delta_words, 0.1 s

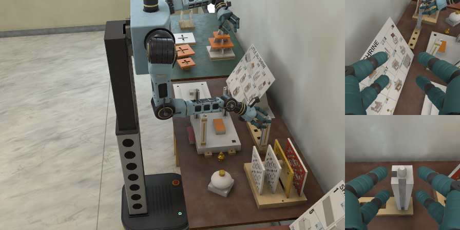R 409 1031 1262, 84 54 8, 9 0 -100, 38, tips 19 -27 131, 19 27 131, -19 27 131, -19 -26 131. L 308 802 1789, 36 57 -74, -90 0 -43, 38, tips 19 27 131, 19 -27 131, -19 -27 131, -19 27 131. Base. Camera 1198, -2 62 79, 100 3 0

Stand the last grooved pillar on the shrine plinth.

R right 9 down 9 away 1 tipaway 0 close 1i500500500m500499500r500500500 L left 1 open 1t500500500m500500500r500501500 B500500500
